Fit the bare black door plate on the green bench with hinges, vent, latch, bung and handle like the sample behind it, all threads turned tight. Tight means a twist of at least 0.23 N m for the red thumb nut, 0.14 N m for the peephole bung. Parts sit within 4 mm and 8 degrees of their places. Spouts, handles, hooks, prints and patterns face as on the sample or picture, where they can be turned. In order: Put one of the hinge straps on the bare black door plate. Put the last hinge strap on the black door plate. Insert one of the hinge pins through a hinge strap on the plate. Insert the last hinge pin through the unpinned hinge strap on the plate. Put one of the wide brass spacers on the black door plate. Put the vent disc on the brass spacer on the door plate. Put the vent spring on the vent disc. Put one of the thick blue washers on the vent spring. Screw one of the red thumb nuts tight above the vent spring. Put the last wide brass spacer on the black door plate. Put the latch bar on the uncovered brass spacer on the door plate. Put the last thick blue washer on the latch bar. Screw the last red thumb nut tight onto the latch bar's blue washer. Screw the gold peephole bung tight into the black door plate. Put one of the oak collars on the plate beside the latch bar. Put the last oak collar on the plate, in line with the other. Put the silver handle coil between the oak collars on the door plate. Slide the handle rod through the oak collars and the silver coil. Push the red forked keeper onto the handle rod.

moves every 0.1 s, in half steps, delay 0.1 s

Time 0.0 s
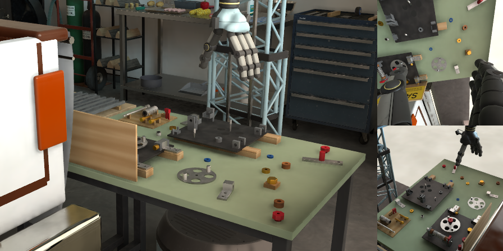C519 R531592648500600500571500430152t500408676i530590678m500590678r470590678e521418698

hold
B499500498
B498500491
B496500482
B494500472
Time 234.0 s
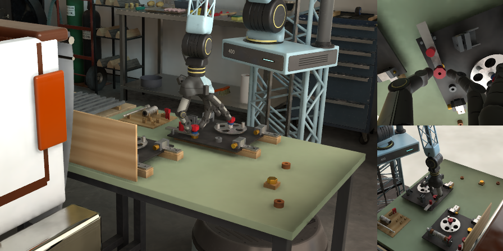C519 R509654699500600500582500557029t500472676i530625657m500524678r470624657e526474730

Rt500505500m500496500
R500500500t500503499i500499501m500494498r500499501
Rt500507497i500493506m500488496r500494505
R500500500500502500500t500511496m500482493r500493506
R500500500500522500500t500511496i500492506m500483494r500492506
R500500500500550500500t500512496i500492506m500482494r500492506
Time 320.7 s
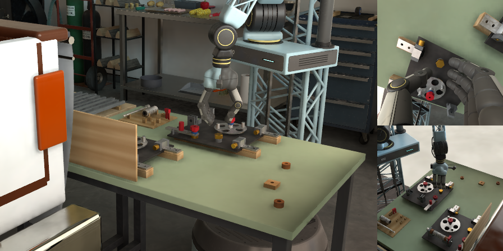C519 R530644690500600500401500517036t500469676i530528678m500528678r470528678e585475712

B490500500
B479500500
B467500500
B457500500
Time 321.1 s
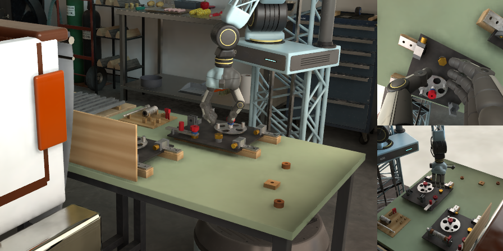C519 R535644694500600500401500517036t500469676i530528678m500528678r470528678e592475717

B449500500
B442500500
B437500500
B435500500
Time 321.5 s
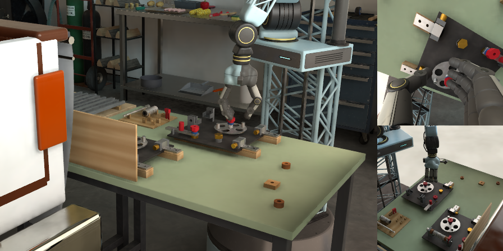C519 R556644711500600500401500517036t500469676i530528678m500528678r470528678e612475732

B435500499
B436500499
B439500500
B445500500
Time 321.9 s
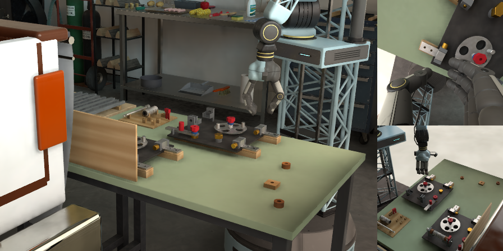C519 R575644726500600500401500517036t500469676i530528678m500528678r470528678e634475749

B453500500
B462500500
B472500500
B483500500
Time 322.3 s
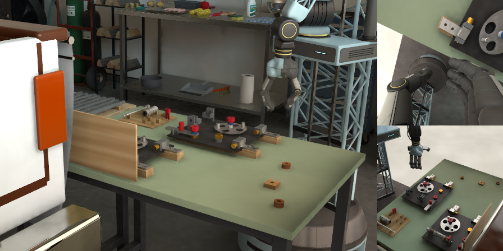C519 R591644738500600500401500517036t500469676i530528678m500528678r470528678e647475760

hold
hold
B500500500
Rt500495502i500508502m500505502r500508502
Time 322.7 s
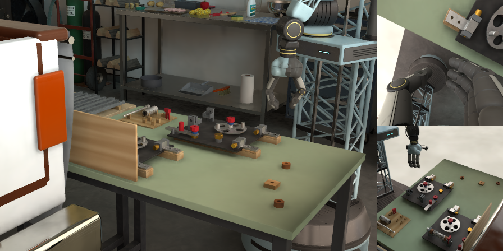C519 R593644739500600500401500517036t500469676i530528678m500528678r470528678e649475761

Rt500478506i500530506m500522505r500534505
Rt500460505i500568496m500544504r500570495
Rt500447500i500579482m500548500r500579482
Rt500455495i500564475m500541495r500562475
